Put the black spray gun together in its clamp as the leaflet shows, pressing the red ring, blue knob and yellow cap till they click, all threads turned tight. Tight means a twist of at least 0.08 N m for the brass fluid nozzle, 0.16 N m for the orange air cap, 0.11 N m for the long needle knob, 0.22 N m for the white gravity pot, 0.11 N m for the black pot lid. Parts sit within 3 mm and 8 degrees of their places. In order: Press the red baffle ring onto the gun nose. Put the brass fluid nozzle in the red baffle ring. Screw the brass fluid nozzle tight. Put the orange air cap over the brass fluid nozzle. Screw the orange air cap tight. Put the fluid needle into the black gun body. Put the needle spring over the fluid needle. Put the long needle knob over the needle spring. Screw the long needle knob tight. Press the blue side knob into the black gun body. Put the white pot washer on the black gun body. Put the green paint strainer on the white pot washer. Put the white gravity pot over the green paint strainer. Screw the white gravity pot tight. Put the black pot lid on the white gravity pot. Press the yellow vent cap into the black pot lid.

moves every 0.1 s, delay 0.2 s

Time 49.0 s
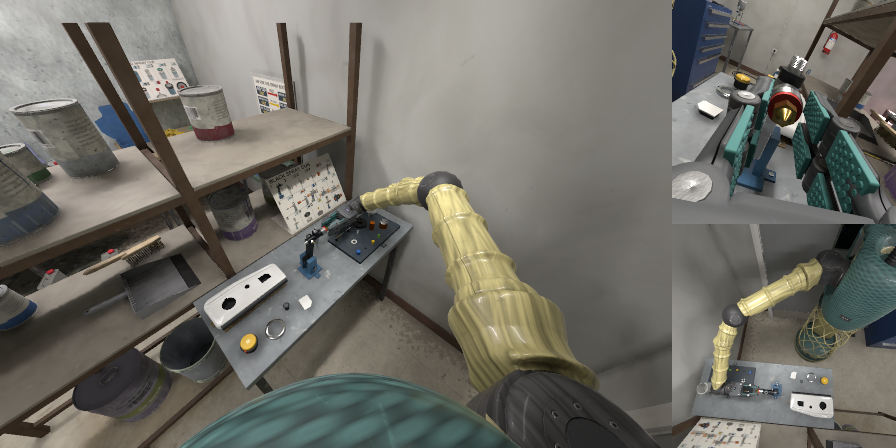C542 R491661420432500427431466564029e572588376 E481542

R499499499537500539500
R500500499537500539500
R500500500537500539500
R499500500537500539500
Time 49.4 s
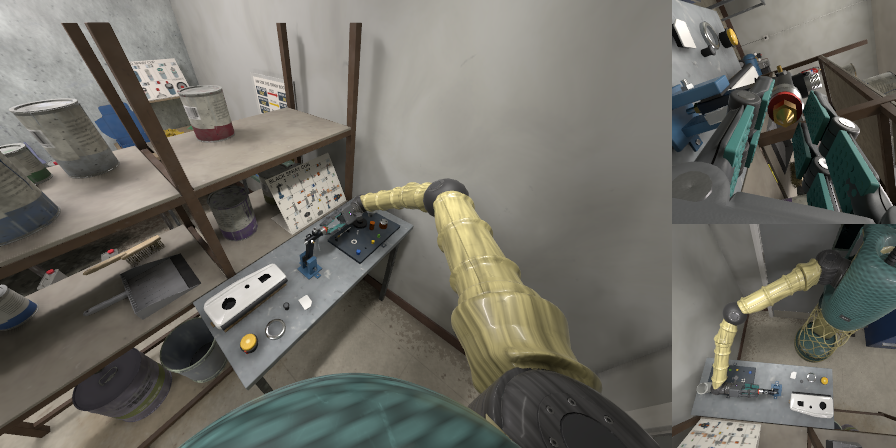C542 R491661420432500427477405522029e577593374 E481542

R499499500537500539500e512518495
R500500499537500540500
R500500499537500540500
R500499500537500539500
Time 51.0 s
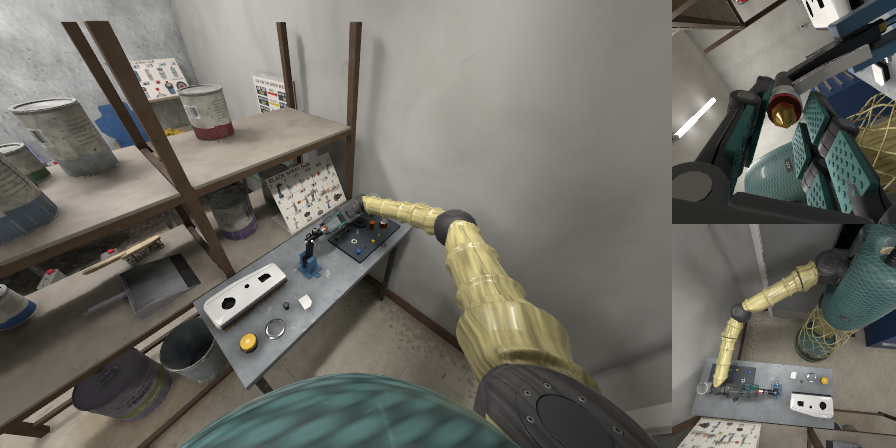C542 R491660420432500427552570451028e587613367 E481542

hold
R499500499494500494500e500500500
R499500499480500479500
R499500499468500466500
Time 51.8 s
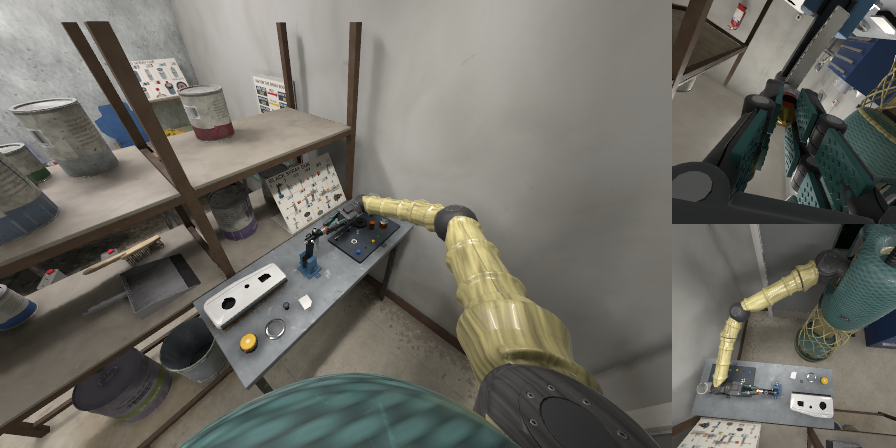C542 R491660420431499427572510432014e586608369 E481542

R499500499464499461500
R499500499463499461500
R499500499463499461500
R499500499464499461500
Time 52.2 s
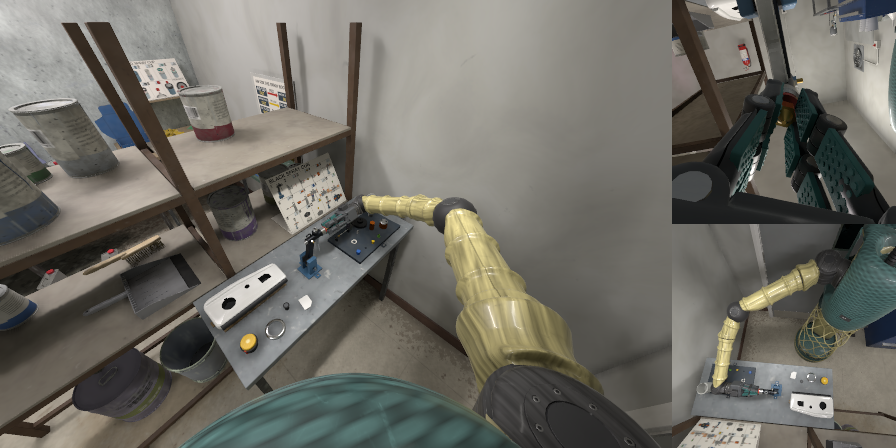C542 R491661420431499427556436448014e583602372 E481542

R499500499464499461500
R499500499464499461500e492490504
R499500499464499461500
R499500499464499461500
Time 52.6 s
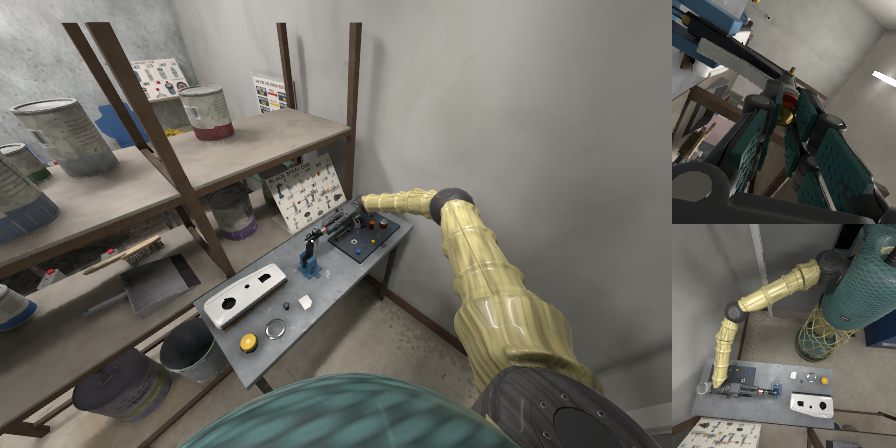C542 R491661420431499427506400495014e579596373 E481542

R499500499464499461500
R499500499464499461500
R499500499464500461500
R499500499463500461500
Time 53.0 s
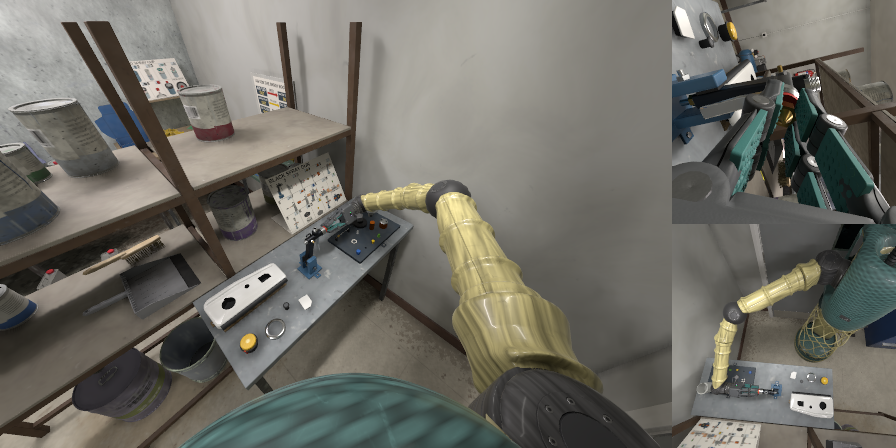C542 R491660420431499427452425546014e575590375 E481542

R499501499463499461500
R499500499464499461500
R499500499464499461500
R499500499464499461500
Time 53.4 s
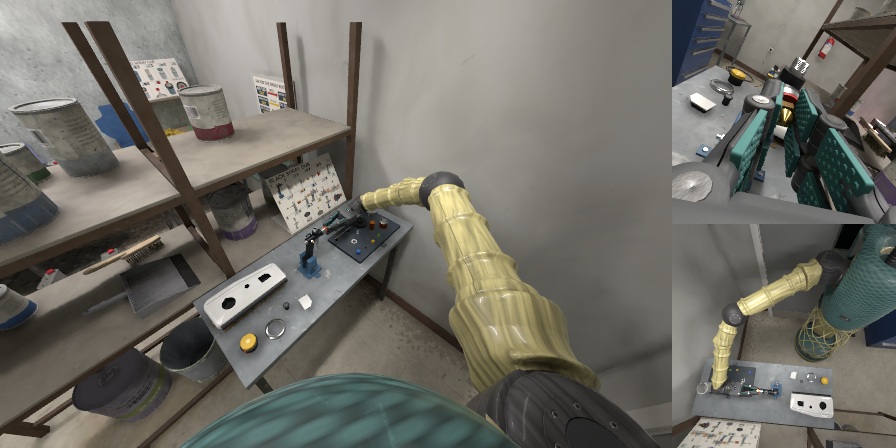C542 R491660420431499427428495569014e569585377 E481542

R499500499464499461500
R499500499464499461500
R499501499464499461500
R499501499464499461500
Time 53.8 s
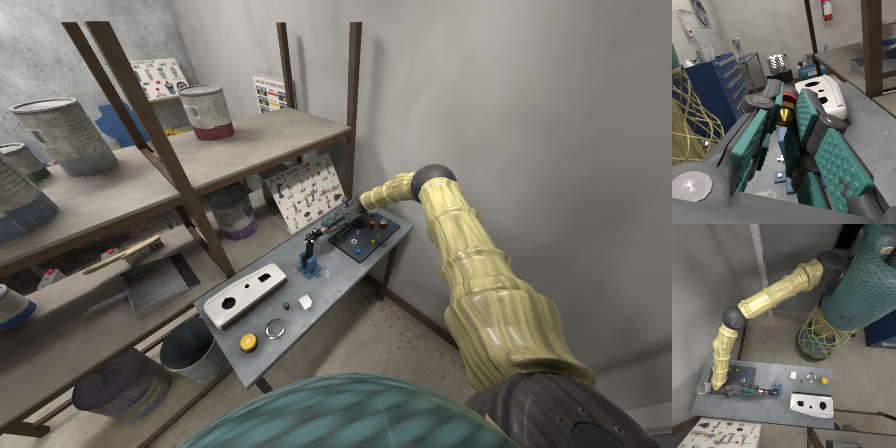C542 R491660420431499427451575545014e562580378 E481542

R500501499463500461500
R500501499463500461500
R500501499464499461500
R499500499466499464500
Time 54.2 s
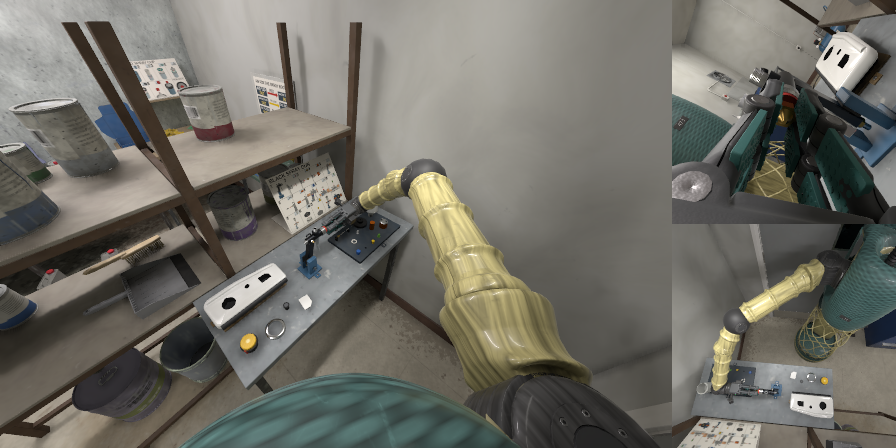C542 R491660420431499428505600494014e555577378 E481542

R499500499472499470500
R500500499481499479500
R500500499491500489500
R500501499497500496500
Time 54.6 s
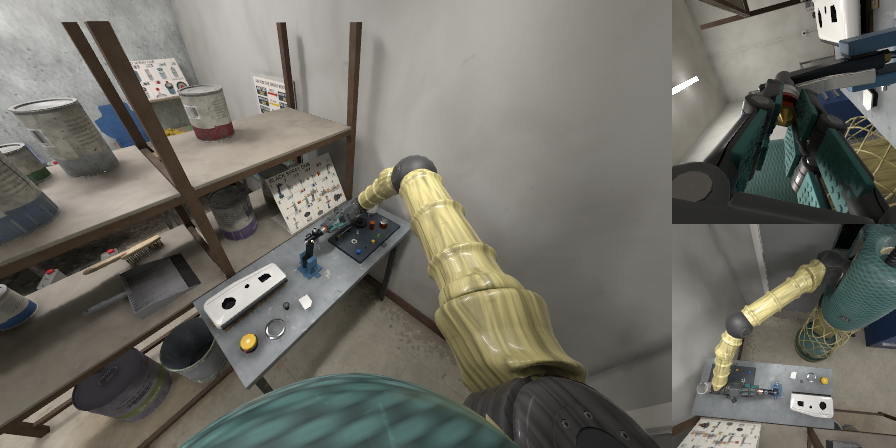C542 R491660420431499427542581459014e549575378 E481542

hold
hold
R500501499499499499516
hold
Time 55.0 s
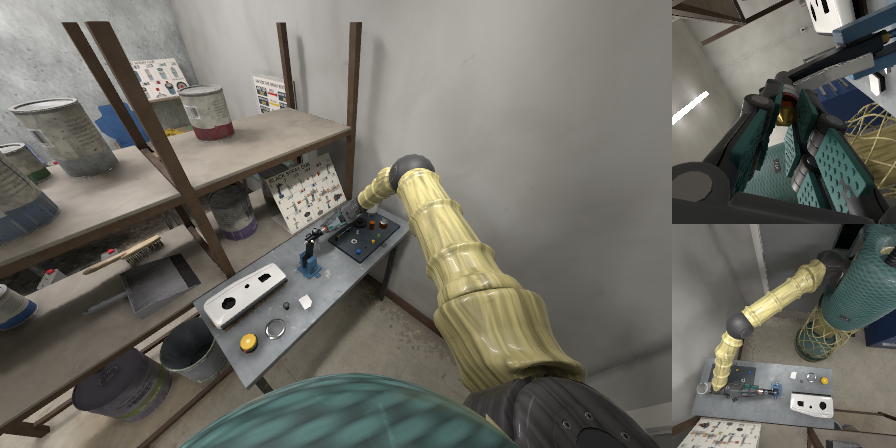C542 R491660420431500427546577456014e549575378 E481542

hold
R499499500
R502499503501500500500
R511499511503500501500
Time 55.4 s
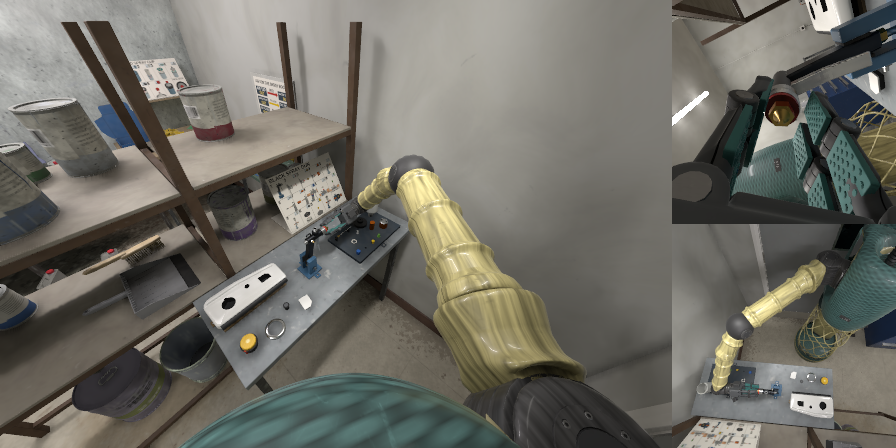C542 R491661420432499427547576455031e548576378 E481542

R521500518509500504524
R526501520522499508500
R527500518532497512500
R527498516537495513500
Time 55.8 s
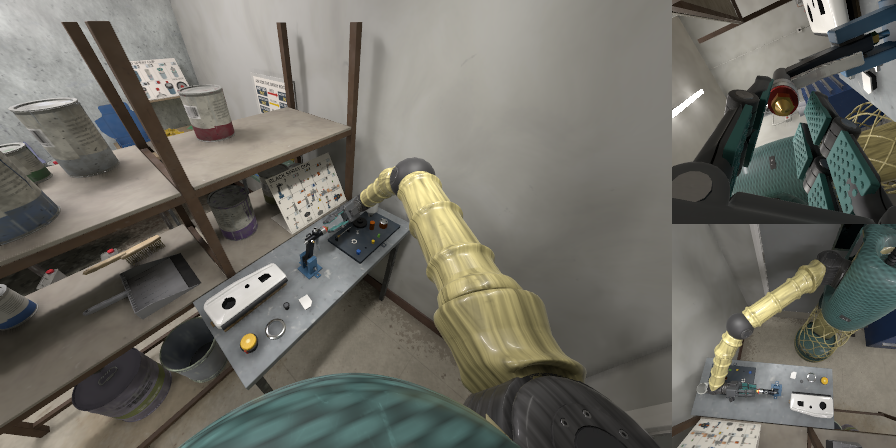C542 R497661425432504427544582464045e552577378 E481542

R526500515538492513500
R526499515538489513500
R526500516538487512500
R526500516537485511500
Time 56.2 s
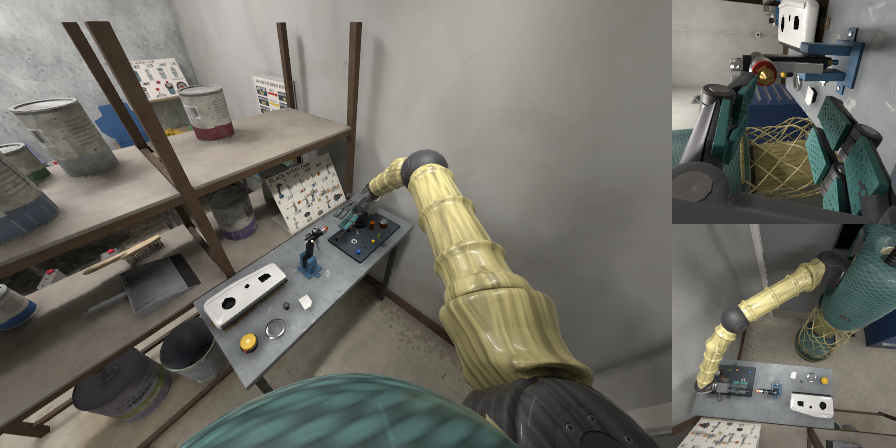C542 R509661433435530430526595516055e558569378 E481542

R526501515536482510500
R526502515535480510500e516480496
R526503515534478509500
R527504516533476507500
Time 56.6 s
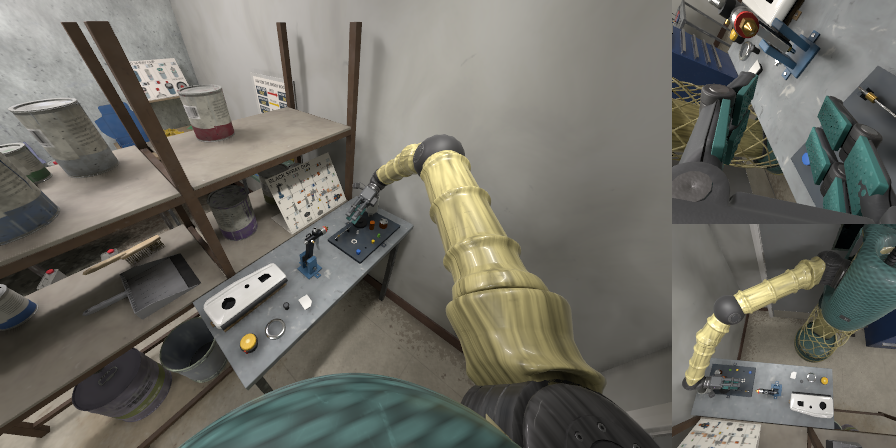C542 R520662440443555439500574567055e564559376 E481542

R526505516532474506500
R526506516531472504500
R527507515529471503500
R527508515528469502500
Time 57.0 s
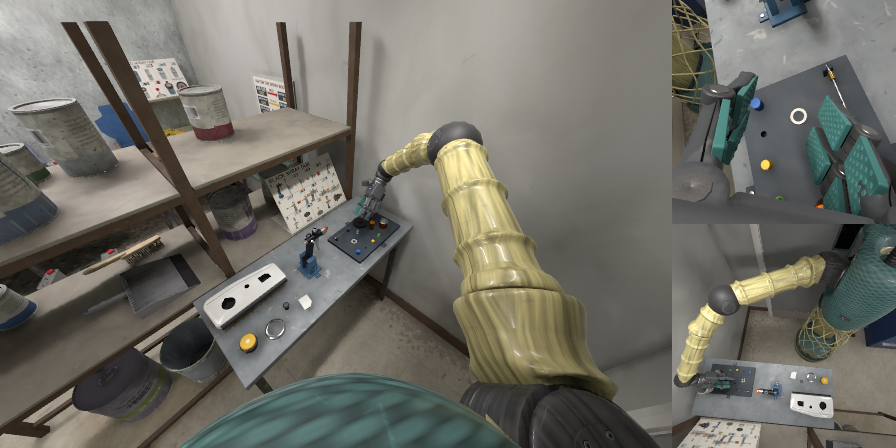C542 R532664447455576453464533587055e570552374 E481542

R527510515526468500500
R526511516525467498500
R526511516523466496500
R526510516522466494500e508490496
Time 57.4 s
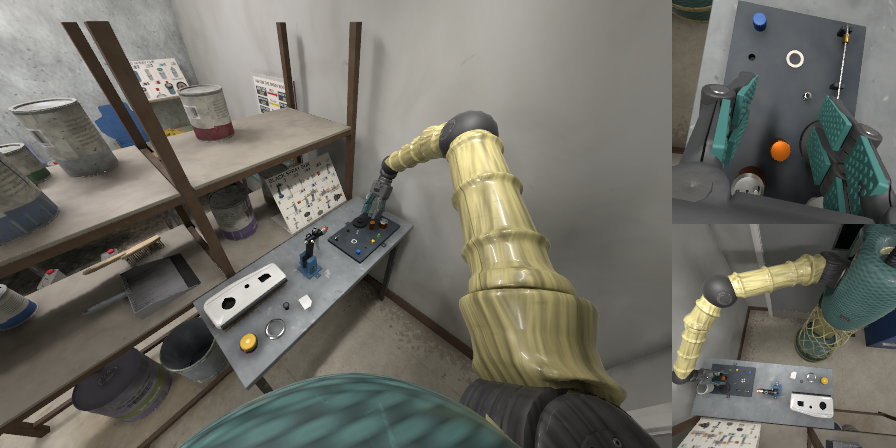C542 R543668453471591469426499567055e574547373 E481542

R526511515520465493500
R527512515518464491500
R524515514515468491500
R515519509509478493500
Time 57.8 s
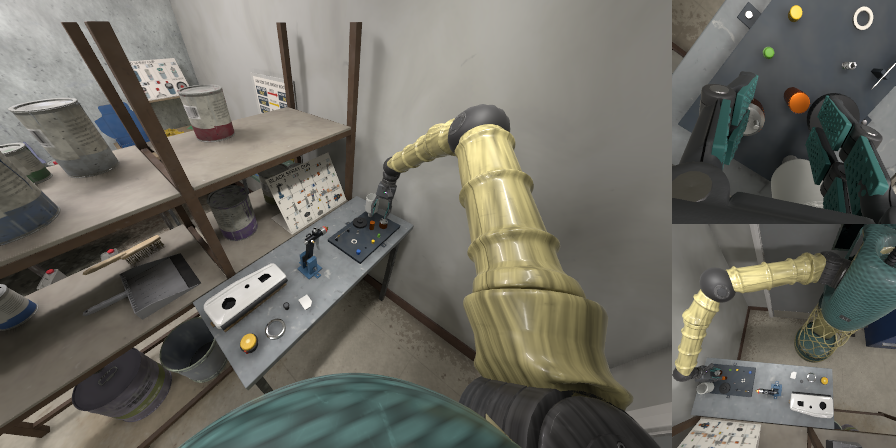C542 R555673461489599489402492519055e577544371 E481542

R508519504505489496500
R502511501502496498500
hold
hold
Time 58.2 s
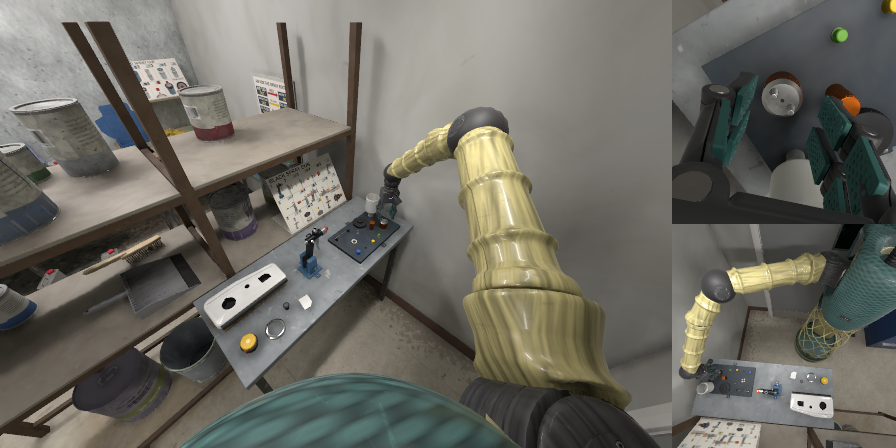C542 R561681464499600500401499490055e576547372 E481542

hold
hold
R499508500
R499515500
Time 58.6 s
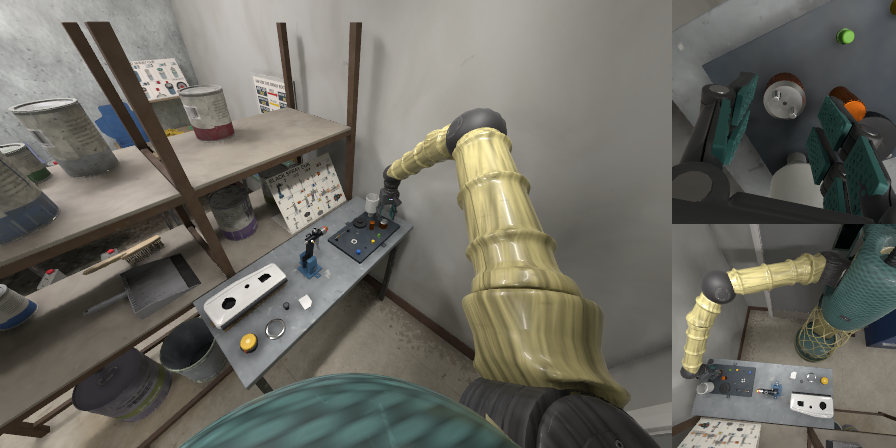C542 R561681464500600500401500490055e576547372 E481542

R499519500
R499518500
R500517499
R500514499
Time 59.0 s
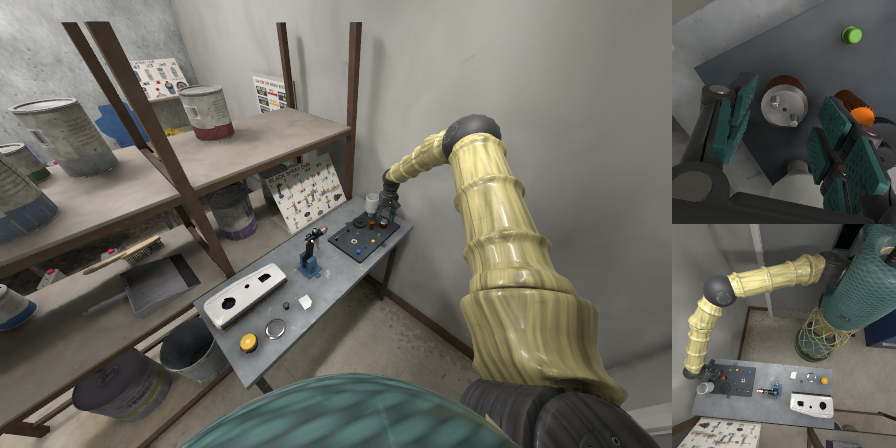C542 R561688464500600499401500490055e574552374 E481542

R499509499
R499503500500500499460
R499499500500500499460
R500499499501500500460
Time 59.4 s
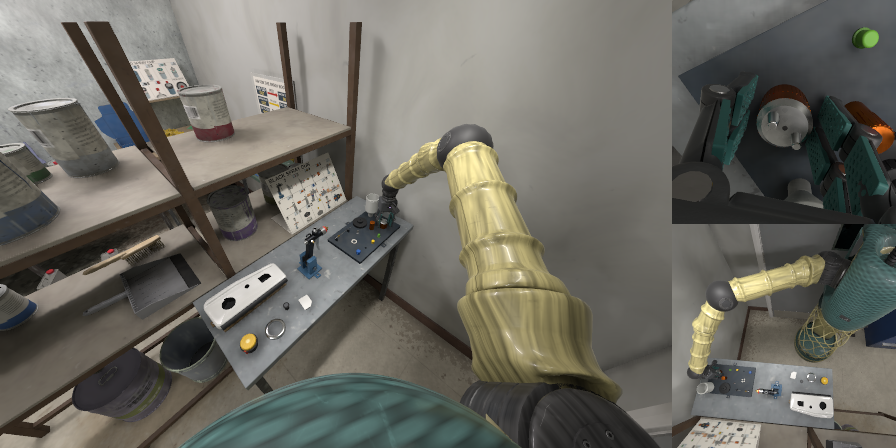C542 R561693464500600499401500490055e573556374 E481542

R500499499501500500460
R500497499500499500500
R498487499499498502500
R496475497498495504500
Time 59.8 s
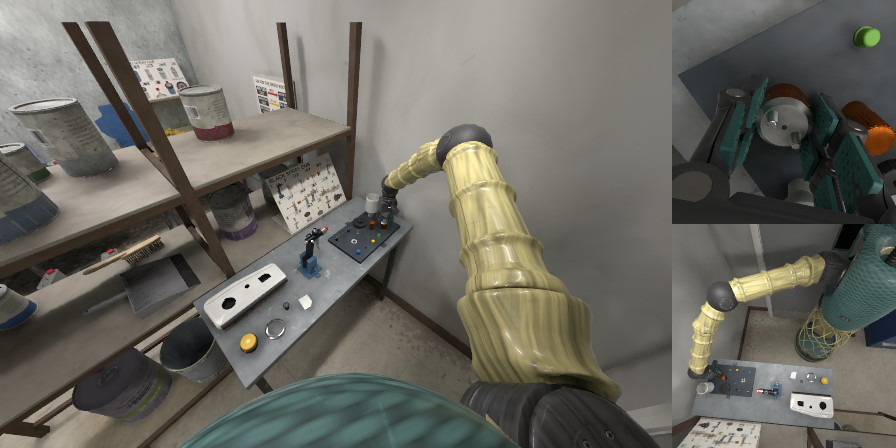C542 R561693464500600500401500490039e573555374 E481542

R489468493496485511500
R482467489494475518500e542503490
R478469488494471522500e543511489
R475472487496471524500e537517492
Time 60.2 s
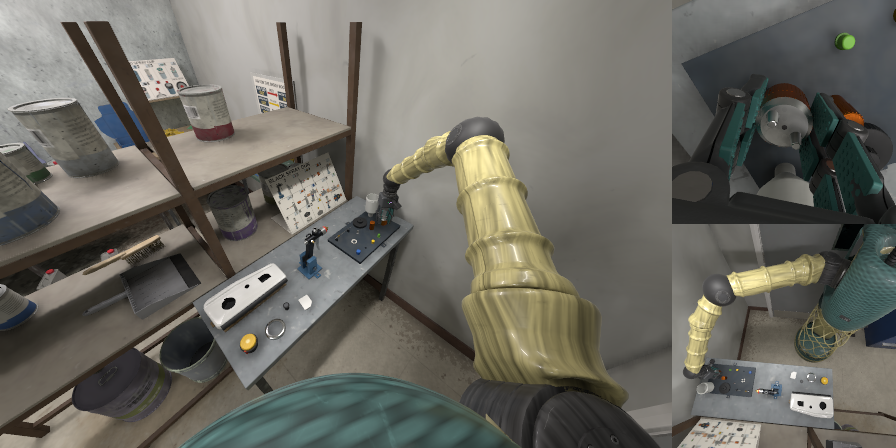C542 R557680462486599493406485469039e585551371 E481542

R472476485498470525500
R470479483500470526500
R469484482502470526500
R470488483503471527500
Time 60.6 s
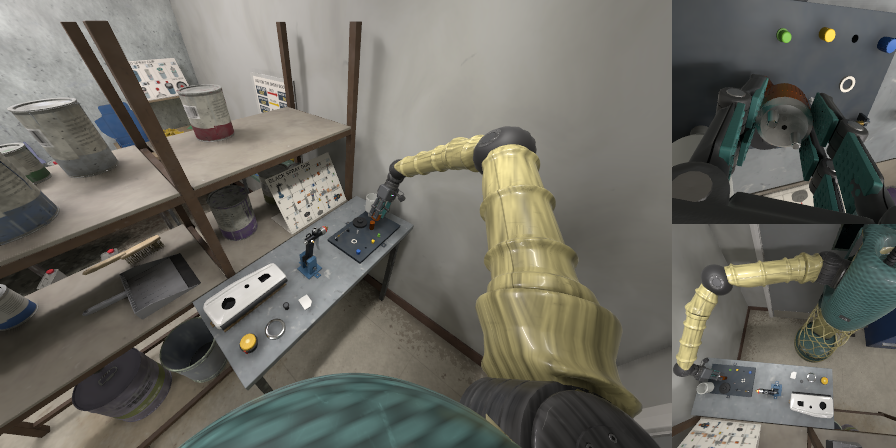C542 R547671456462590480433458438039e597558368 E481542

R470492483504471528500
R469494483506472529500
R469495482508473530500
R469495482508474530500
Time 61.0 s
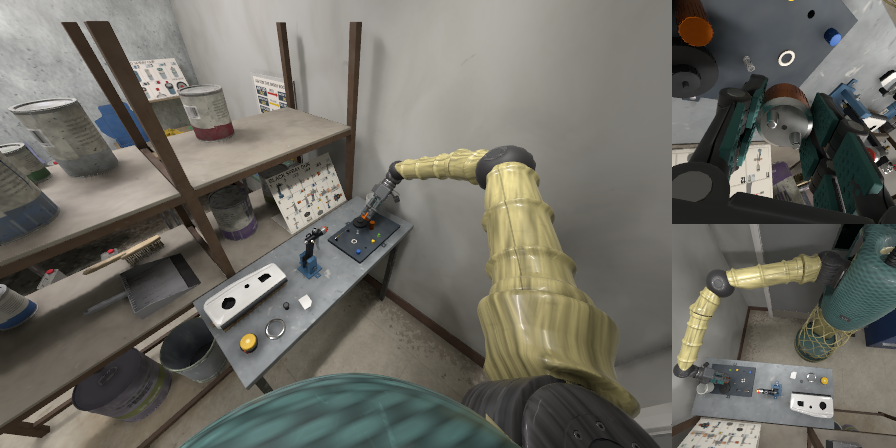C542 R534666449442573463485446417039e599570368 E481542

R469496482509476531500
R470497483510477533500
R470497483511479534500
R470496483511481535500
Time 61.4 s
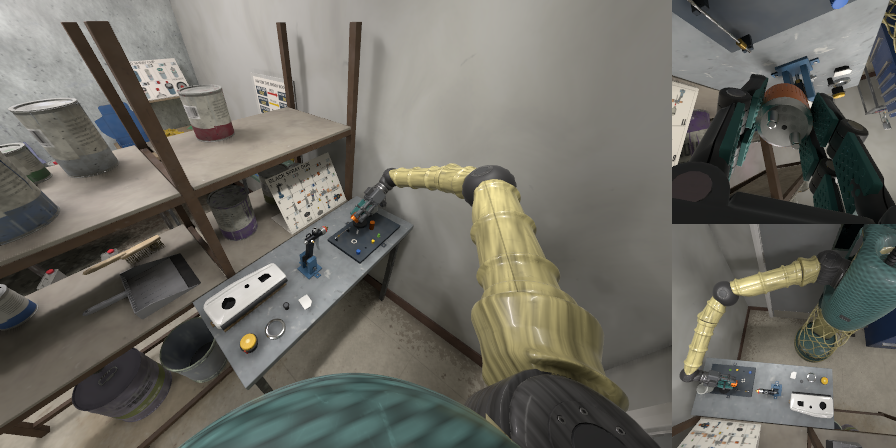C542 R521664442431550447538463415039e594584370 E481542

R471496483511483536500
R472496483512486537500
R473496484512488537500
R474497483511490536500
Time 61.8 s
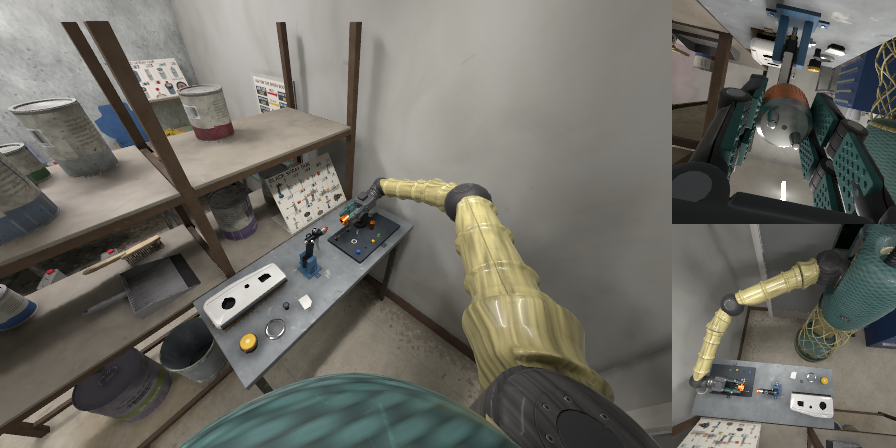C542 R509662435428524434569506428039e586598371 E481542

R476498482508493527500
R480499483504497516500
R488499489502499508500
hold
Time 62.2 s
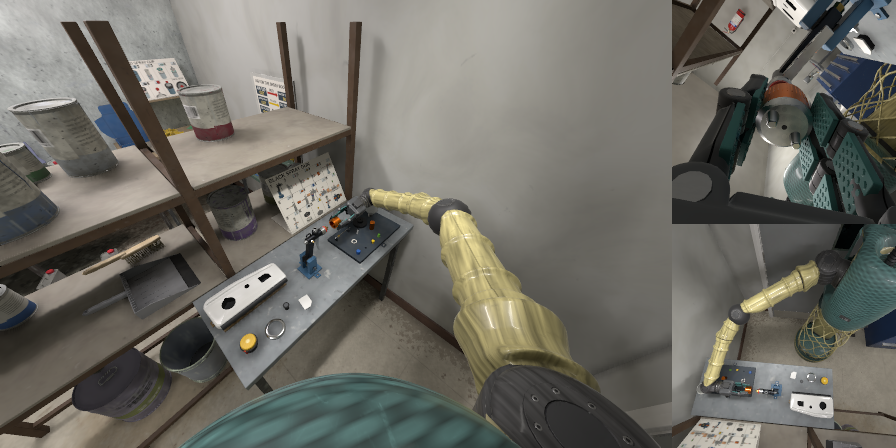C542 R499660428431502427565547440039e581607371 E481542

hold
hold
hold
hold
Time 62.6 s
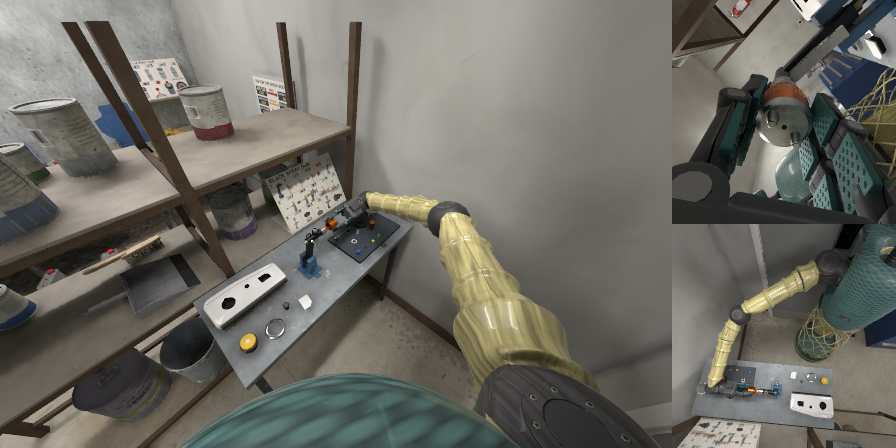C542 R497661427432500427563550441039e581607371 E481542

R499499499
R499499499
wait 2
R499499498515500516500e504508497
R498498496527500529500
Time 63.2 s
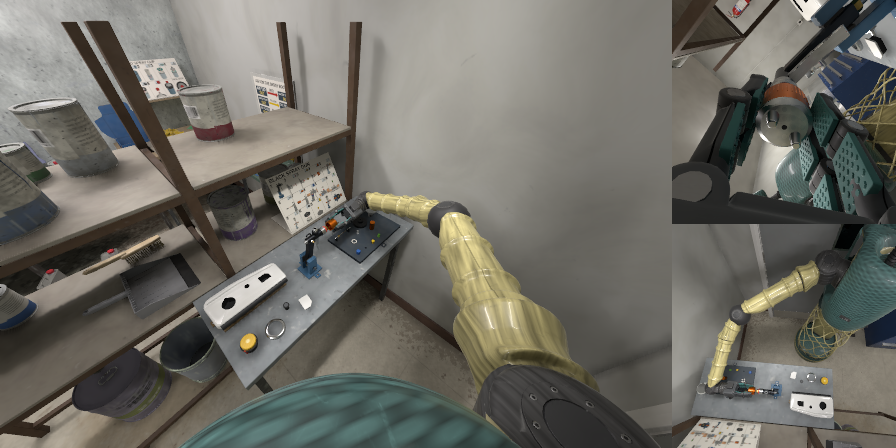C542 R497660427432500427563550441039e581607371 E481542

R496499493520500522500
R492499491
R489500489
R488500488
